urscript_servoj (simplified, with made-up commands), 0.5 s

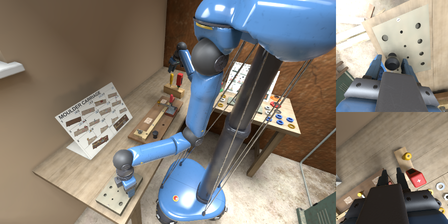R joints 34 7 123 4 -108 -8, 443 -443 261, 34 -15 -93, -41 -91 0, 26. L joints 51 -8 106 0 -98 8, 272 452 67, 0 0 -100, 86 -51 -1, 56. Torso joints 785. Base. Camera 18 721 814, 26 -73 -63, -92 -39 8
right: servoj([0.5936, 0.1171, 2.1522, 0.0685, -1.8934, -0.1339])
right: rq_move(184)
left: servoj([0.8840, -0.1429, 1.8485, -0.0060, -1.7047, 0.1482])
left: rq_move(103)
set_torso([0.785])
set_base([0.000, 0.000, 0.0000])

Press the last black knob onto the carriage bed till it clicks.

left: servoj([0.8828, -0.1431, 1.8506, -0.0063, -1.7063, 0.1492])
left: rq_move(254)
set_base([0.000, 0.000, 0.0001])
